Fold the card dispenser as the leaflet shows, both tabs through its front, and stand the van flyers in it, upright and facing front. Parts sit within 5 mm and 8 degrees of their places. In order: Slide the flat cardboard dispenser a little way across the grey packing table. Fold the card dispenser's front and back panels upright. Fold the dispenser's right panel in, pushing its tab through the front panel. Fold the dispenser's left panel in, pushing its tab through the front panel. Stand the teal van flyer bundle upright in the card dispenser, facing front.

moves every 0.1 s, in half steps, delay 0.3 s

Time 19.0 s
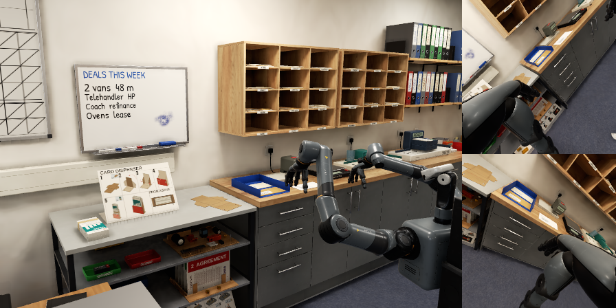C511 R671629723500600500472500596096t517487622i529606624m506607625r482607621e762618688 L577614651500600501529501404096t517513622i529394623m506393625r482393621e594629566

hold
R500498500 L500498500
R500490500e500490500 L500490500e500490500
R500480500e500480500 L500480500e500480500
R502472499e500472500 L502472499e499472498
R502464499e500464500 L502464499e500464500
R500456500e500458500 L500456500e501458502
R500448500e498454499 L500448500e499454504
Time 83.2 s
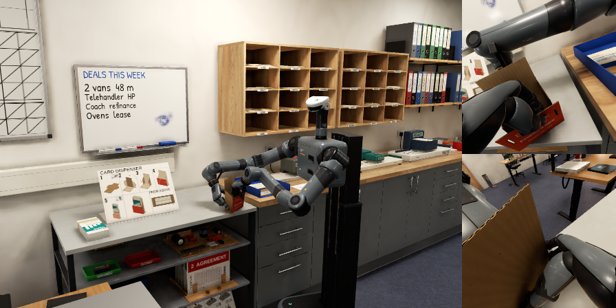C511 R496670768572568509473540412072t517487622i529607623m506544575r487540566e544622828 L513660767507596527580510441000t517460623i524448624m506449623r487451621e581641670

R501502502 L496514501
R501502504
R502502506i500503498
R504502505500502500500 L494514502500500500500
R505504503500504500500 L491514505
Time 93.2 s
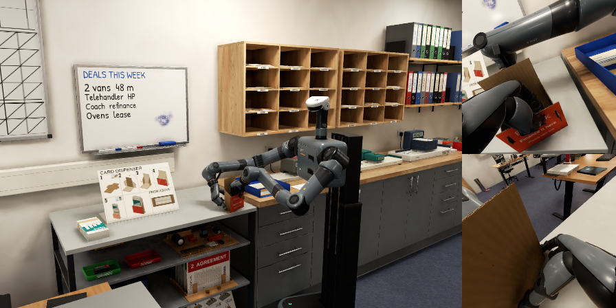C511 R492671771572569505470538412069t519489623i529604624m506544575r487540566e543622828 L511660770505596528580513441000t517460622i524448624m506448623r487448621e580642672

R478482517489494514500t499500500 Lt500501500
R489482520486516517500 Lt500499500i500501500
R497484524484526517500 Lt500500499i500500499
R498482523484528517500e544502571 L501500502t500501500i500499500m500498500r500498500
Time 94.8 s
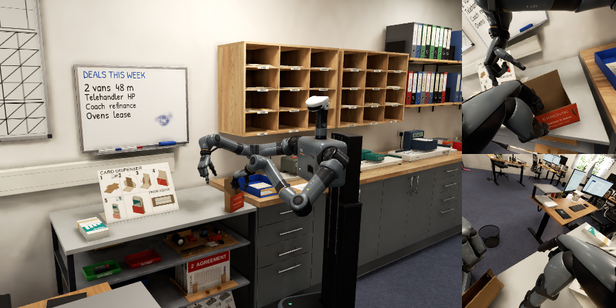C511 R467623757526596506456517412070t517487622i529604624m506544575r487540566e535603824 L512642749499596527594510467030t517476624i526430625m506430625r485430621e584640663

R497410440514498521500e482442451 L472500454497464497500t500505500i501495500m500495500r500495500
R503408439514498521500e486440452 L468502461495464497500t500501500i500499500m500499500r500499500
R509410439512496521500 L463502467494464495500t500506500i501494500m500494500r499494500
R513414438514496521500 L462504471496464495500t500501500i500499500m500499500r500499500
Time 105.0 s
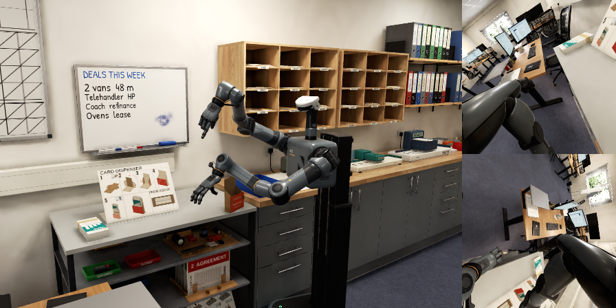C511 R466553690467586540458524413070t517487622i529604624m506544575r487540566e514556759 L462644699489599509562500578096t517537607i532370606m506369608r479369604e552627664

B554501527
B556502529
B559502531
B562502530
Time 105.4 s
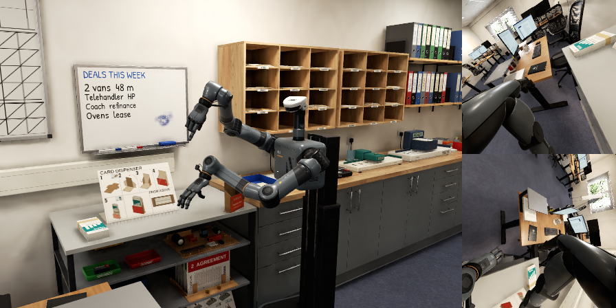C511 R449553669464586537465524409070t517487622i529604624m506544575r487540566e493556743 L443644678488599508556500583096t517537607i532370606m506369608r479369604e538627652

B564502530
B565502532
B566502533
B568502533
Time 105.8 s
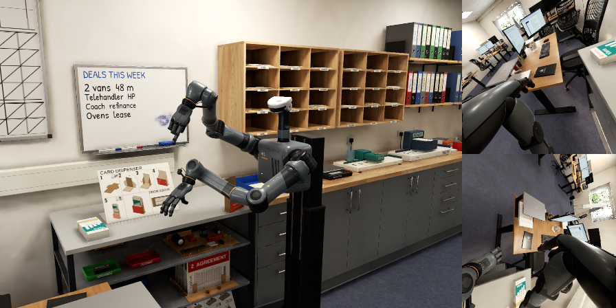C511 R434553647461586534473524407070t517487622i529604624m506544575r487540566e469556722 L428644655488599507549500587096t517537607i532370606m506369608r479369604e522627635

B568502534
B568502534
B569502535
B569502534
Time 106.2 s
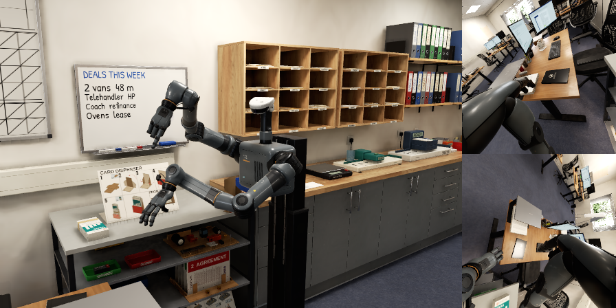C511 R417553618458586529482524405070t517487622i529604624m506544575r487540566e444556696 L410644626487599506540500592096t517537607i532370606m506369608r479369604e506627615

B567502534
L502500499 B567502534
B565502533
B563502531
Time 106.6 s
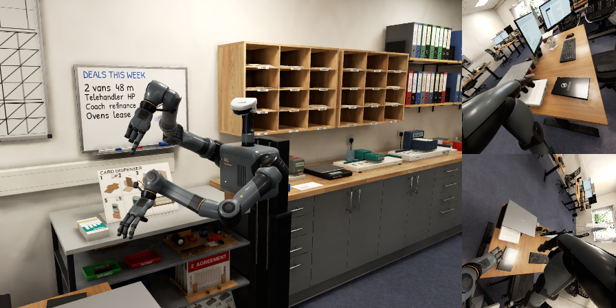C511 R402554583454586524494524403070t517487622i529604624m506544575r487540566e422556667 L394645590487599504528500596096t517537607i532370606m506369608r479369604e492627593

B561502530
B559502529
B556502528
B554502526
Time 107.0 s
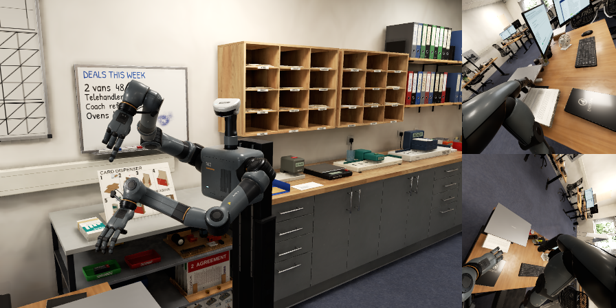C511 R393554552452586520503524403070t517487622i529604624m506544575r487540566e405556638 L384645558486599503519500598096t517537607i532370606m506369608r479369604e482627571

B550502524
B547502522
L501498502 B543501520
B539501517
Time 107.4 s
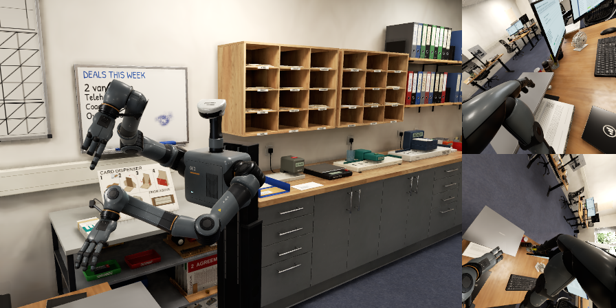C511 R388554528451586516510524404070t517487622i529604624m506544575r487540566e392556612 L379645534486599502511500599096t517537607i532370606m506369608r479369604e475627552

R499498504 L499498504 B535501517
B530501515
B526501512
B522501510
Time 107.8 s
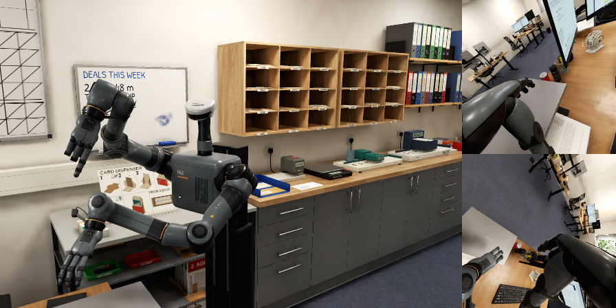C511 R385554508450586513517524404070t517487622i529604624m506544575r487540566e384556593 L376645513486599501505500600096t517537607i532370606m506369608r479369604e470627538

B517501508
B512501505
B507501503
hold
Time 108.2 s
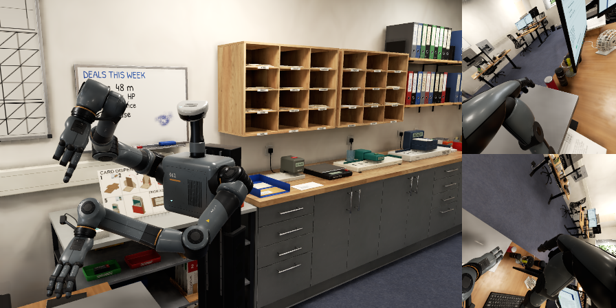C511 R384554495450586511520524405070t517487622i529604624m506544575r487540566e380556582 L374645500486599500501500600096t517537607i532370606m506369608r479369604e468627530

B500501498
B500501491
B500501482
B500501474
